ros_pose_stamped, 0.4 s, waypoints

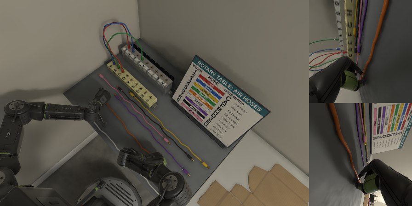R 422 -171 13, -19 -71 -68, 97 -26 1, 3, tips 14 34 125, 15 61 126, 7 43 74, -10 40 66, -21 39 59. L 559 348 13, 20 71 -68, -96 27 0, 4, tips 15 -33 125, 15 -61 126, 7 -44 74, -10 -41 66, -21 -39 60. Base. Camera 308 -190 1034, 35 23 -91, 57 -82 1
right_pose: {position: {x: 0.4219, y: -0.1713, z: 0.0127}, orientation: {x: 0.727, y: 0.557, z: -0.316, w: 0.246}}
right_gripper: {position: 0.0035}
right_thumb: {thumb_x: 0.0145, thumb_y: 0.0336, thumb_z: 0.1250}
right_index: {index_x: 0.0154, index_y: 0.0606, index_z: 0.1261}
right_middle: {middle_x: 0.0065, middle_y: 0.0435, middle_z: 0.0745}
right_ring: {ring_x: -0.0098, ring_y: 0.0402, ring_z: 0.0661}
right_little: {little_x: -0.0213, little_y: 0.0393, little_z: 0.0593}
left_pose: {position: {x: 0.5588, y: 0.3479, z: 0.0129}, orientation: {x: -0.554, y: 0.730, z: 0.244, w: 0.319}}
left_gripper: {position: 0.0036}
left_thumb: {thumb_x: 0.0149, thumb_y: -0.0334, thumb_z: 0.1248}
left_index: {index_x: 0.0155, index_y: -0.0606, index_z: 0.1261}
left_middle: {middle_x: 0.0065, middle_y: -0.0436, middle_z: 0.0740}
left_ring: {ring_x: -0.0096, ring_y: -0.0405, ring_z: 0.0661}
left_little: {little_x: -0.0213, little_y: -0.0389, little_z: 0.0596}
base: {forward: 0.0000, left: 0.0000, turn_left: 0.000}

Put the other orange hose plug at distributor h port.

right_pose: {position: {x: 0.4216, y: -0.1699, z: 0.0140}, orientation: {x: 0.727, y: 0.558, z: -0.316, w: 0.244}}
right_gripper: {position: 0.0000}
right_thumb: {thumb_x: 0.0195, thumb_y: 0.0685, thumb_z: 0.1083}
right_index: {index_x: 0.0224, index_y: 0.0260, index_z: 0.1076}
right_middle: {middle_x: 0.0065, middle_y: 0.0435, middle_z: 0.0715}
right_ring: {ring_x: -0.0098, ring_y: 0.0402, ring_z: 0.0631}
right_little: {little_x: -0.0213, little_y: 0.0393, little_z: 0.0573}
left_pose: {position: {x: 0.5572, y: 0.3453, z: 0.0144}, orientation: {x: -0.553, y: 0.730, z: 0.245, w: 0.316}}
left_gripper: {position: 0.0000}
left_thumb: {thumb_x: 0.0195, thumb_y: -0.0684, thumb_z: 0.1083}
left_index: {index_x: 0.0224, index_y: -0.0259, index_z: 0.1076}
left_middle: {middle_x: 0.0065, middle_y: -0.0436, middle_z: 0.0710}
left_ring: {ring_x: -0.0096, ring_y: -0.0405, ring_z: 0.0631}
left_little: {little_x: -0.0203, little_y: -0.0389, little_z: 0.0566}
